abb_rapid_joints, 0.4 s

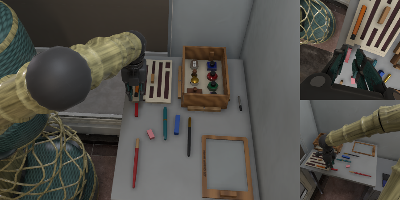R joints 138 21 50 128 -59 -52 -10, 519 0 77, 0 1 -100, 100 0 0, 24. Torso joints 481. Camera 591 -820 1074, -2 62 -78, 100 1 -1
MoveAbsJ [138.4,21.1,49.9,128.0,-58.9,-52.5,-10.5], vmax, fine, tool0;
g_MoveTo 23.6;
Set_torso [480.7];

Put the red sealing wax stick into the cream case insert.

MoveAbsJ [138.7,22.9,47.6,129.4,-60.7,-52.1,-12.1], vmax, fine, tool0;
